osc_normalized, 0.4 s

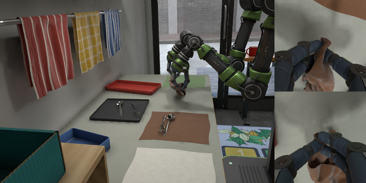R 515 -72 114, 0 0 -100, -100 0 0, 0, tips 0 -5 146, 12 5 147, -12 5 147. L 466 146 112, 1 0 -100, 97 25 1, 0, tips 0 6 146, 12 -6 147, -12 -6 147. Base. Camera 381 1334 515, 24 -91 -33, -97 -24 -6

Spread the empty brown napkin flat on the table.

[0.006, -0.022, -0.001, 0.000, 0.000, 0.000, 0.99, 0.000, 0.000, 0.000, 0.000, 0.000, 0.000, 0.000, 0.000, 0.000, -0.008, 0.026, 0.000, 0.000, 0.000, 0.000, 1.00, 0.000, 0.000, 0.000, 0.000, 0.000, 0.000, 0.000, 0.000, 0.000, 0.000, 0.000, 0.000]
